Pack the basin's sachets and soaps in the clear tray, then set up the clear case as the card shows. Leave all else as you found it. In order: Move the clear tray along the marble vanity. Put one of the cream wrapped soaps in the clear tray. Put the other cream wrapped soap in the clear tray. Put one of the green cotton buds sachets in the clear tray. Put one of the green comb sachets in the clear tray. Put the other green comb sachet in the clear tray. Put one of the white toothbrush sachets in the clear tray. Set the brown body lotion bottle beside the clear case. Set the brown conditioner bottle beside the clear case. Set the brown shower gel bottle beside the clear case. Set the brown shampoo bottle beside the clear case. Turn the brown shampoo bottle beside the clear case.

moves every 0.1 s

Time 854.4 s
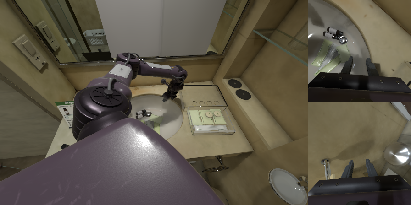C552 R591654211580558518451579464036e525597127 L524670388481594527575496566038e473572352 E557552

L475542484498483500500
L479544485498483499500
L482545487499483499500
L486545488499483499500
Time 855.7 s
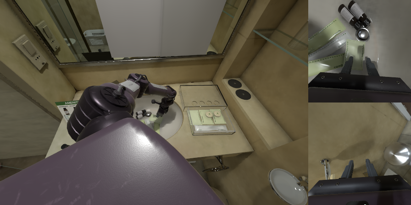C552 R591654211580558518451579464036e525597127 L509708378473596511534499594038e481591343 E557552

L498505501498501496500
L496512502496501491500
L494517503495501487500
L495519503495502485500
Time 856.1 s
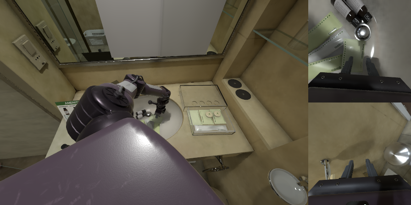C552 R591654211580558518451579464036e525597127 L508715380488599505536499593038e477592343 E557552

L497517502495502485500
L499513501495502486500
L500509499496501489500
L501506498498501492500
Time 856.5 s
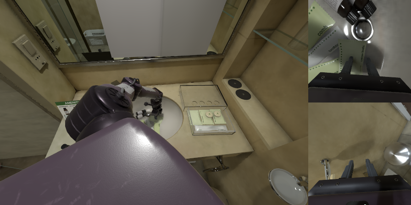C552 R591654211580558518451579463036e525597127 L508720380506600499538499593038e473595341 E557552

hold
L500499500500500499500
L500499499
L499499499500500500462
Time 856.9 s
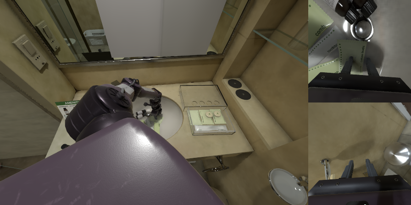C552 R591654211580558518451579463036e525597127 L508721380509600498538498592038e473595341 E557552

hold
hold
hold
L500499499
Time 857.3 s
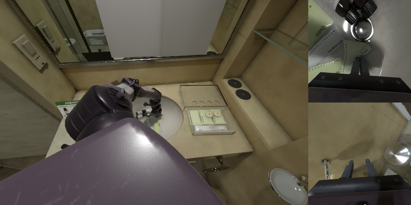C552 R591654211580557518451579464036e525597127 L508721380508600498538498592002e473595341 E557552

hold
hold
hold
L500500499
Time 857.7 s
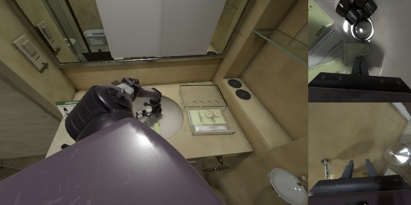C552 R591654211580558518451579464036e525597127 L508721380508600498538499592001e473595341 E557552

hold
hold
hold
hold
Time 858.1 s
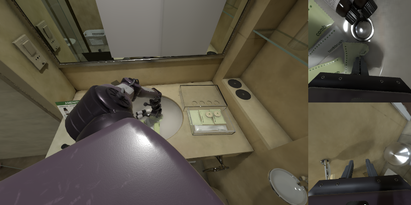C552 R591654211580558518451579464036e525597127 L508721380508600498538498592001e473595341 E557552

hold
hold
hold
hold
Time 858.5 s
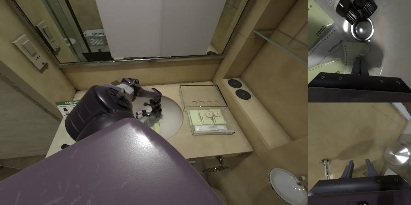C552 R591654211580558518451579464036e525597127 L508721380508600498538498592001e473595341 E557552

hold
L499492499501500501500
L499483500502500503500
L498474501503500506500
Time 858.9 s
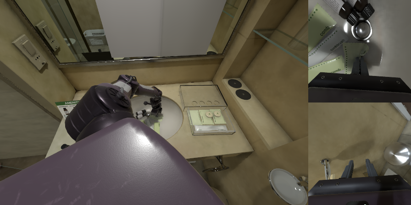C552 R591654211580557518451579463036e525597127 L508716380505600500538498592001e470592342 E557552

L498467500503500508500e489477512
L498466500503499508500e493478511
L498471499503499508500
L498483499502500505500
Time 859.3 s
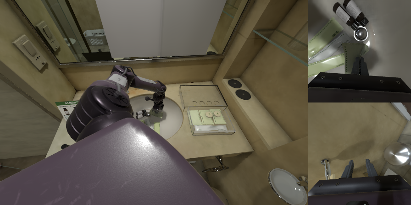C552 R591654211580557518451579464036e525597127 L507703381493600505538498593001e466584347 E557552

hold
hold
hold
hold
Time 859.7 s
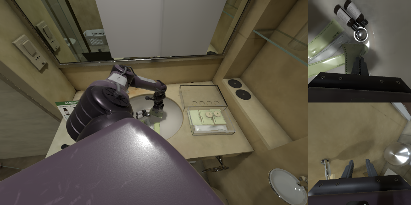C552 R591654211580557518451579463036e525597127 L507703380493600505538498593001e465583347 E557552

hold
L501499499
L501499498
hold
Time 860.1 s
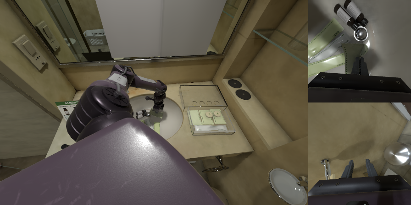C552 R591654211580558518451579464036e525597127 L507703380493600505538498592001e466583347 E557552

hold
hold
hold
L506489496501504501500
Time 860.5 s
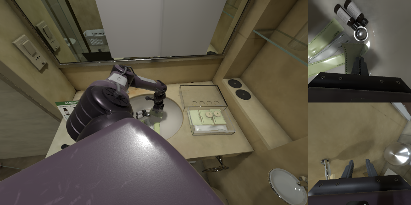C552 R591654211580558518451579463036e525597127 L507702380493600505539498592001e466583347 E557552

L514477492501508501500
L520468489501512501500
L524462487501514501500
L526459486501515501500
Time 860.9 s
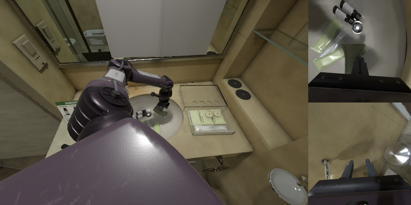C552 R591654211580557518451579464036e525597127 L517687375493599508556497583001e464578349 E557552

L527457486502516501500
L528457486502516501500
L527457486501516502500
L527457486501516502500
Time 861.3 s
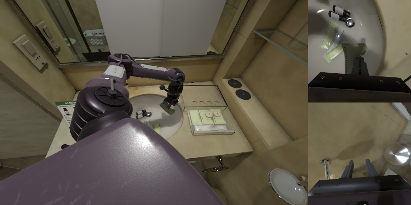C552 R591654211580557518451579463036e525597127 L529668370493599512575497567001e466573351 E557552

L528457485501516501500e517487505
L528458485501517502500e521481506
L529458485501517502500e525477506
L531462483501516501500e529477504
